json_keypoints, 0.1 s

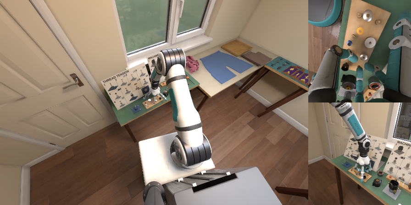R 614 13 47, 0 0 -100, 96 -29 0, 24, tips 0 -20 132, 111 -36 131, 12 16 132, -12 16 133, -112 -37 129. Camera 11 170 906, 53 -13 -84, -24 -97 0
{"arm": {"points": [613.7, 12.8, 167.3, 593.0, 18.9, 47.2, 634.9, 6.2, 47.3], "thumb": [0.0, -19.6, 132.1], "index": [111.3, -36.3, 130.6], "middle": [11.8, 16.0, 132.4], "ring": [-11.8, 16.3, 132.7], "little": [-112.5, -36.9, 128.9]}}

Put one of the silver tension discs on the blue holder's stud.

{"arm": {"points": [618.0, 15.7, 160.4, 597.3, 21.7, 40.4, 639.3, 9.1, 40.5], "thumb": [0.0, -19.0, 132.2], "index": [113.5, -37.1, 128.3], "middle": [11.9, 15.3, 132.6], "ring": [-11.6, 16.2, 132.7], "little": [-112.4, -36.9, 129.0]}}
